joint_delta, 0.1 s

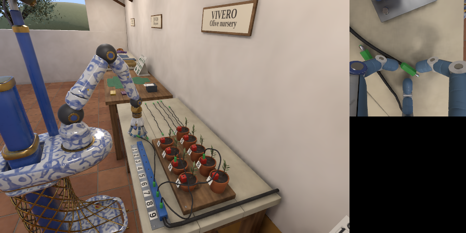R joints -13 33 4 127 -7 21 -103, 407 97 7, 0 -1 -100, -57 82 0, 32, tips 0 -26 135, 20 11 132, -20 11 133. Torso joints 523. Base. Camera 143 -928 680, 41 79 -45, 89 -45 3

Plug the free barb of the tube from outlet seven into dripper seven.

R506501497490512513460499t500501500i500500500m500501500 B500500500
